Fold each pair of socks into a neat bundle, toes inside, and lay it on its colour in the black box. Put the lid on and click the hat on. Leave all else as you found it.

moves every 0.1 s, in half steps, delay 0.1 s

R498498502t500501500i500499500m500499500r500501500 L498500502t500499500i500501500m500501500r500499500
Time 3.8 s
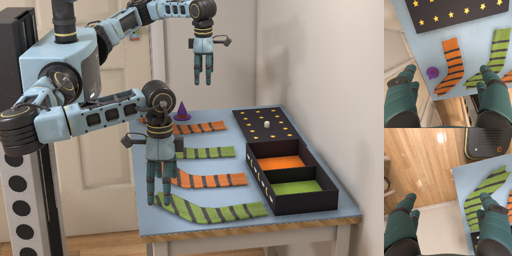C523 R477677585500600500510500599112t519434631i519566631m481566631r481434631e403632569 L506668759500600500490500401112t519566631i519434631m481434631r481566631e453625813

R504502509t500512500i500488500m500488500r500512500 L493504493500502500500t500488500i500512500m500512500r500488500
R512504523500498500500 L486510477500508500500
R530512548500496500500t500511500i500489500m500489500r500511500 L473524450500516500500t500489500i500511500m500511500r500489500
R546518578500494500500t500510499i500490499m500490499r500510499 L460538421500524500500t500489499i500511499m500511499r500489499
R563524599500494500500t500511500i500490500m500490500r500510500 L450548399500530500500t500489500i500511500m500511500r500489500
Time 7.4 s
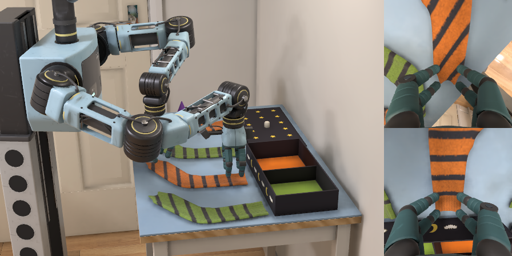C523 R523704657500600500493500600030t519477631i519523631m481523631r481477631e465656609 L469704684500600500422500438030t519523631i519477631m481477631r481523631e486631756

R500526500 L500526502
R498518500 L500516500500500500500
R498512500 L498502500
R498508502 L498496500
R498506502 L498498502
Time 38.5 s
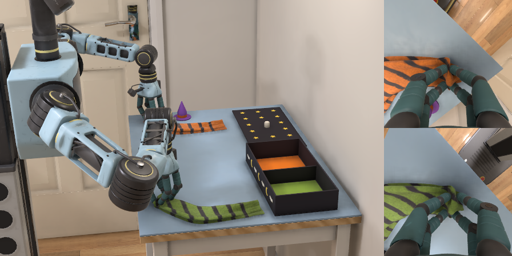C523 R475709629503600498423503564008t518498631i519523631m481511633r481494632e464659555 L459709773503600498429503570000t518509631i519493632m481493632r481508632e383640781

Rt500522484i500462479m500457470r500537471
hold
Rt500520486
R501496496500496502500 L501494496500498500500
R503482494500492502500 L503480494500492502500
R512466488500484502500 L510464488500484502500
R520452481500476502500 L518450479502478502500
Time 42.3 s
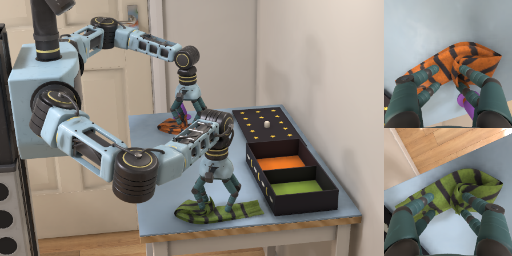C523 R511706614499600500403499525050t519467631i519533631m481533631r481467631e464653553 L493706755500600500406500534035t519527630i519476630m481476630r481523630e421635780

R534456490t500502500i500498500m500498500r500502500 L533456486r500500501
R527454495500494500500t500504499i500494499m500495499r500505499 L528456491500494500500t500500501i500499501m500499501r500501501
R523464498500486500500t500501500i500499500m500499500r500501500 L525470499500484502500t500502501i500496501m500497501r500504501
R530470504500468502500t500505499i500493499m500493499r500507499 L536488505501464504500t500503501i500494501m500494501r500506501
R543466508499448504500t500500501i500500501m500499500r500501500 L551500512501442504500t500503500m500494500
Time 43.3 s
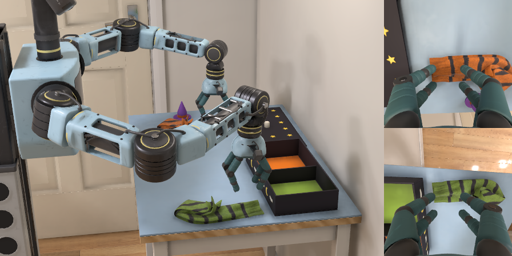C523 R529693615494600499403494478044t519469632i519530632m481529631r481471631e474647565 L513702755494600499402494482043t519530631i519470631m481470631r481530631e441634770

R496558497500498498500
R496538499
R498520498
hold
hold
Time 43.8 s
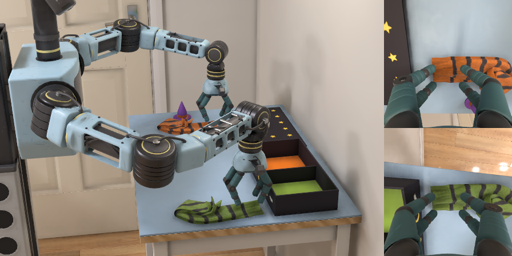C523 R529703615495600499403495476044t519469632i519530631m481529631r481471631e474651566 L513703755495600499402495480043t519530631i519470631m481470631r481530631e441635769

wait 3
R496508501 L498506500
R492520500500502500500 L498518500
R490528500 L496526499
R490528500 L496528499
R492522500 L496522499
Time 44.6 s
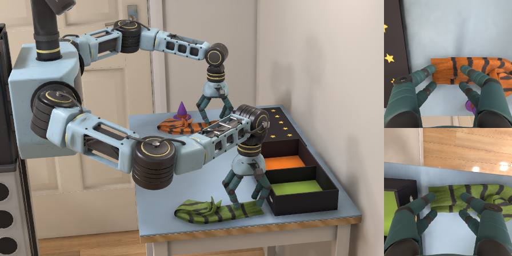C523 R528705615495600499403495477044t519469632i519530631m481529631r481471631e473652565 L513705755495600499402495480043t519530631i519470631m481470631r481530631e442636769

R494516499 L496514499
R496510499 L498508500
R496506499 L498506498
R498504500
R498504500t500503500i500497500m500498501r500502501 Lt500498500i500502500m500502500r500498500
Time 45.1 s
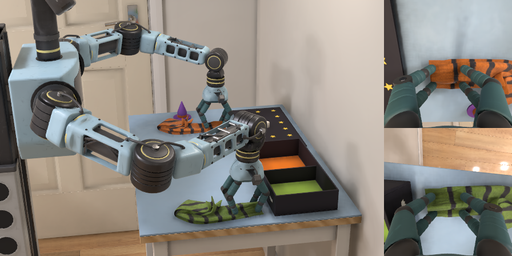C523 R528709615495600499403495477044t519469632i519530631m481529631r481471631e473654565 L513709755495600499402495480043t519530631i519470631m481470631r481530631e442637769

R496504499t500506500i500495500m500496501r500504501 L496500499t500495500i500505500m500505500r500495500
R492504499i500495500 L494502499
R491504496t500506500i500494500m500495500r500505500 L490502498t500495500i500505500m500505500r500495500
R491504496t500506500i500494500m500494500r500506500 L491504496t500495500i500505500m500505500r500495500
R491504496t500506500i500494500m500494500r500506500 L490502498t500495500i500505500m500505500r500495500
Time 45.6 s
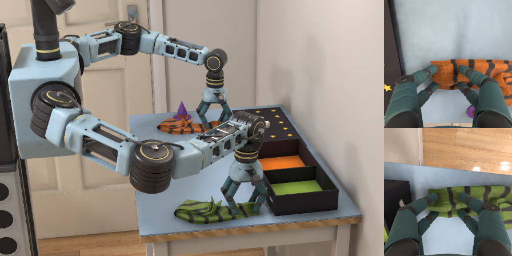C523 R527709615496600499403495477035t519474631i519526631m481526631r481474631e472654565 L512709755495600499402495480035t519525631i519474631m481474631r481526631e441637769

R490504498t500506500i500494500m500494500r500506500 L490502498500500502500t500495500i500505500m500505500r500495500
R490504498t500506500i500494500m500494500r500506500 L490502498t500495500i500505500m500504500r500495500
R490504498t500505500i500494500m500494500r500506500 L490504498t500495500i500505500m500504500r500495500
R491504496t500505500i500494500m500494500r500506500 L490504498t500495500i500504500m500504500r500495500
R491504496t500505500i500494500m500494500r500506500 L490502498t500495500i500504500m500504500r500495500
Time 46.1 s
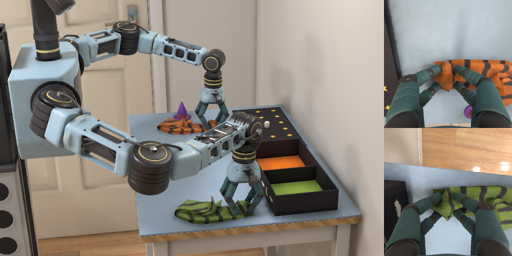C523 R525709615496600499403495477018t519483631i519517631m481517631r481482631e472654563 L511710755495600499402495480021t519518631i519481631m481480631r481519631e440637770

R491504496t500505500i500494500m500494500r500506500 L490502498t500495500i500504500m500504500r500495500
R490504498t500505500i500494500m500494500r500506500 L490504498t500495500i500504500m500504500r500495500
R490504498t500505500i500494499m500494499r500506499 L490504498t500495500i500504500m500504500r500495500
R490504498t500505500i500493499m500494499r500506499 L490504498t500495500i500504500m500501500r500495500
R490506498t500501500m500494500r500506500 L492502499t500495500m500498500r500495500
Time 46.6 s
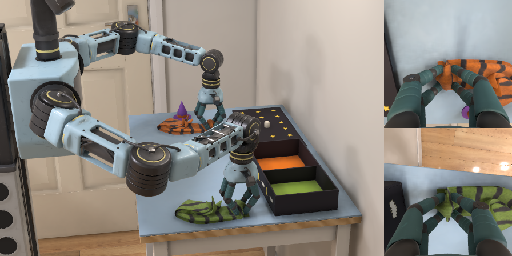C523 R524709614495600499403495477006t519489631i519511632m481510632r481490632e471654562 L509710754495600499402495480009t519511631i519486631m481485631r481512631e439637771

R490506498i500493499m500494499 L492504499t500495500i500499500r500495500
R490506498i500498499m500492499r500505499 L492504499t500494500r500495500
Rt500504499i500495498m500493497r500506497 Lt500494499r500495500
Rt500514494i500481490m500479489r500521489 Lt500494499r500495500
Rt500522488i500468480m500468478r500533478 Lt500498499i500501500r500495500
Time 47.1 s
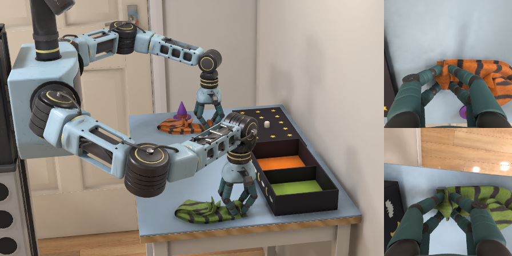C523 R522709614496600499403495477005t519488632i519510632m481509633r481490633e470654561 L508710754495600499402495480006t518505632i519483631m481482631r481507631e438637772

R498504500t500526485i500463473m500462472r500539472 Li500501500m500499500r500494500
Lt500492496i500511496m500510497r500490495
Lt500483490i500525488m500524489r500477485
Rt500524486 Lt500475484i500536478m500536479r500468474
R496498499500504500500 L498496500500504500500i500536478m500535479
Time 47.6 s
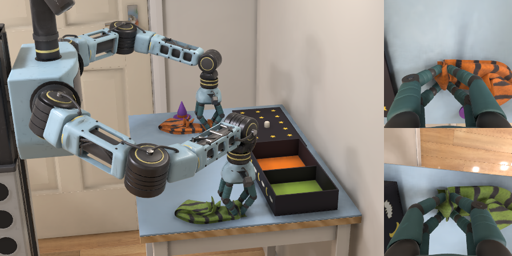C523 R522710614495600499403495477002t519491631i519509631m481508632r481491632e470655561 L508710754495600499402494480004t519503631i519484631m481483631r481502631e438637772

R493484497500510500500 L492482499500512498500
R486468497500518498500 L484466497499522496500
R476452496499526496500 L472448497499532494500
R463446493499534496500 L458442494499540494500
R453452489499536496500 L447446492501542496500
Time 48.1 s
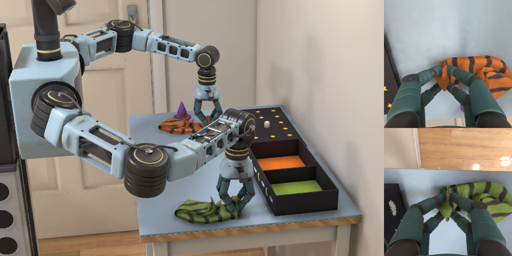C523 R521705614496600499401496486002t518491631i519508631m481508632r481491632e469653559 L506705754497600499400496491002t519503631i519484630m481484630r481501630e434636774

R445462490501536496500 L438458492501542496500
R438472492501536496500 L434468496500542498500
R433482500500538498500 L430480503500544498500
R429492509500540500500 L428494515500546500500
R432508516500538500500 L432510524500546500500
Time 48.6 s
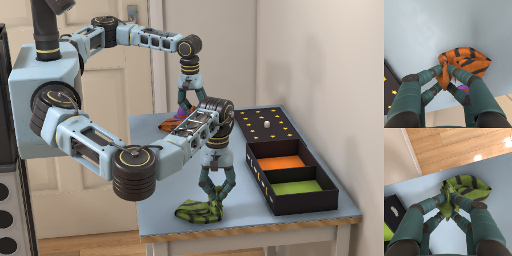C523 R509697612500600500401500515001t518491631i519508631m481508632r481491632e464651551 L493696753500600500403500524002t519503630i519484630m481484630r481501630e421634780

R437522521500534502500 L440528527500540502500
R452532517502526502500 L455538522500530502500
R471534511 L475540514
R487528502 L489530504
R496516499 L498518500
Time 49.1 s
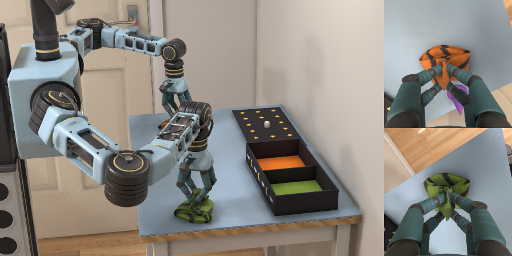C523 R497701616500600500407500537001t518491630i519508631m481508632r481491632e461653549 L481701758500600500413500549002t520502630i519484630m481484630r481501630e409636783

R498506498500500500500 L498506500
hold
hold
L498498498500502500500
hold
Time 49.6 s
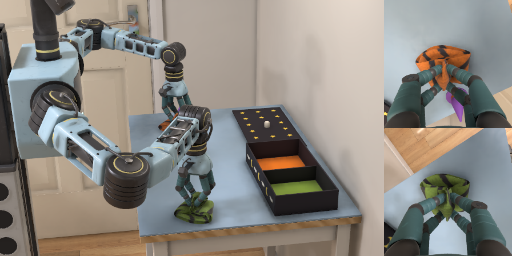C523 R496703616499600500407499537001t517491630i519508631m481508632r481491632e460654549 L481704758500600500413500549002t520502630i519484630m481484630r481501630e409637783

hold
L498500500
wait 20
R496500501t501521488i500467477m500466475r500535475 L496500499t499480487i500533481m500532482r500472478
R493500503t501504497i500487492m500486491r500514491 L494500501t499499497i500515493m500514494r500493493
R491500502t501477502i500520501m500520500r500481500 L491500502t499527502i500486501m500486501r500527502
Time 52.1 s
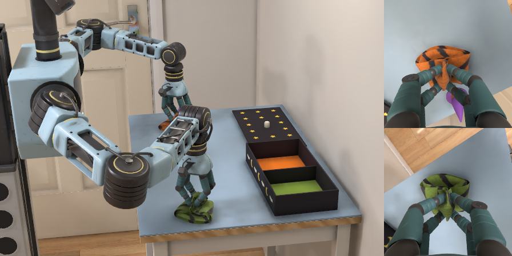C523 R496703616499600500407499537002t518491630i519508631m481508632r481491632e460654549 L481704758500600500413500550002t520503630i519484630m481484630r481501630e409637783

R489500502t501466501i500537500m500537499r500464499 L491498502t499539502i500471501m500471501r500541502
R489500502t501463500i500542500m500541499r500459499 L489498502t499539500i500465501m500465501r500546500
R491500502t500479499i500527499m500528499r500472499 L490498500i500476500m500476500r500530499
R491498502t500493499i500511499m500512499r500488499 L490498500t500510498i500490499m500490499r500513498
R491498502m500502500r500498500 L492500500t500502500
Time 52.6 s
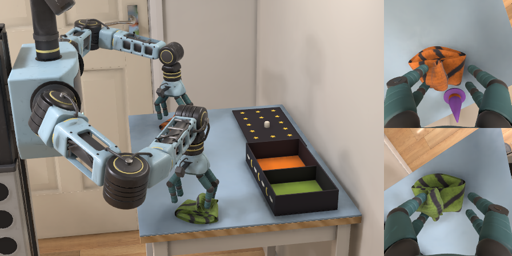C523 R494703617499600500407499537076t519453631i519545631m481545631r481455631e460654549 L479704759500600500413500550074t518545631i519455631m481455631r481545631e407637783

R489498502 L491500502
R489500502t500503500i500496500m500496500r500505500 L491500502
R489500502t500506500i500490500m500490500r500510500 L489498502
R489500502t500506500r500510500 L487498502
R483500505t500505500 L481500505
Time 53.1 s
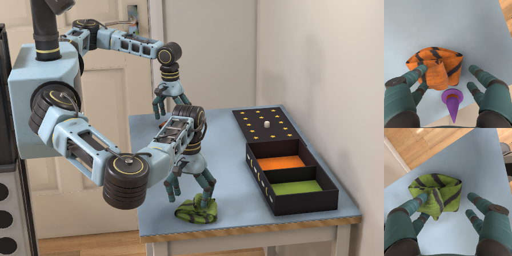C523 R493703618499600500407499537071t519456631i519543631m481543631r481457631e460654549 L477704759500600500413500550075t519546631i519454631m481454631r481546631e405637783

R474502507t500505500i500496500m500496500r500505500 L472500507
R463502513t500504500i500497500 L461502511
R454504516 L455502514
R450504519t500503500m500498500r500502500 L448502515
R450502519 L448500515
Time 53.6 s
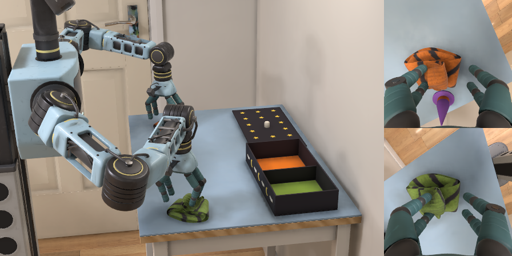C523 R486704620500600500407500537056t519463631i519535631m481536632r481465631e460655549 L470704762500600500413500550075t519546631i519454631m481454631r481546631e398637783

R454490518 L453488513
R461474513i500499500e509492506 L459472511
R472456509t500501500r500501500e511484504 L470454507
R481446505500502500500 L481444505t500506499i500494500m500494500r500506500e477506494
R491456506500510500500t500494501i500506501m500506501r500494501 L483454503500508500500t500516499i500484500m500484500r500516500
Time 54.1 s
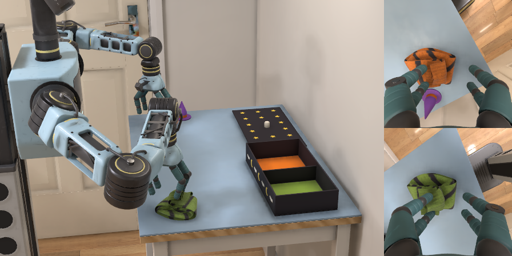C523 R477699624500600500407500537053t519465631i519535632m481535632r481466631e461655550 L461699764500600500413500550075t519546631i519454631m481454631r481546631e387638782

R494472509500522500500t500482501i500518501m500518501r500481501 L479468504500520500500t500516500
R495482515500542500500t500474500i500526500m500526500r500473500 L466476508500540500500
R494484519500560500500t500479499i500523499m500523499r500477499 L451476511500556500500r500505500
R494482523500572500500i500514498m500514498 L439474511500566500500
R493482527500578500500e524486523 L435476512502572500500e437514478
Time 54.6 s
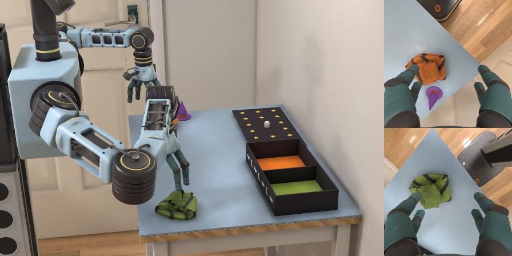C523 R476693627500600500421500562101t519440632i519558632m481558632r481442632e464654553 L454692766501600500429501570107t519562631i519439631m481439631r481562631e380639780

R493484527500580500500e526482523 L435480512502574500500e437518470
R493488527500582500500e524482525 L434486514502576502500e438516470
R493490527500582500500e522480523 L432492514500576502500e437514466
R493492527500580498500e521482526 L432496514500576502500e438510462
R493494525502578498500e518490524 L435500512500574500500e441510456
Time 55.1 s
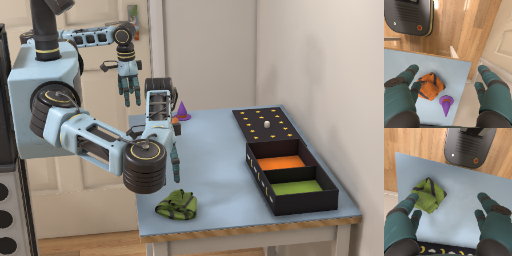C523 R475690633500600499472501596107t519438631i519562631m481562631r481439631e469651558 L440688769501600500479500598108t519563631i519439631m481438631r481562631e365642773

R491496525502574498500 L439504511502568500500e447506457
R494496519502560500500 L451504509502554500500e458508464
R495498513500542500500e510492512 L464504505502540502500
R497498506500524500500
R498500502 L492500499500510500500
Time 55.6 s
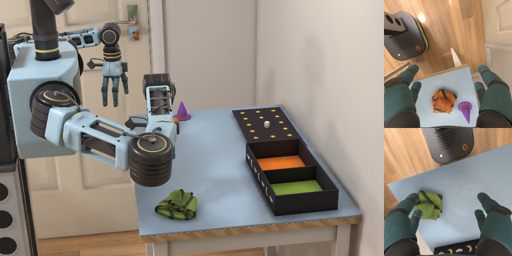C523 R474689638500600500518500598107t519438631i519562631m481562631r481439631e473649563 L429689772500600500522500598108t519563631i519439631m481438631r481562631e353644765

L496498499500502500500
hold
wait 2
B501500499
B508498489
B520495472
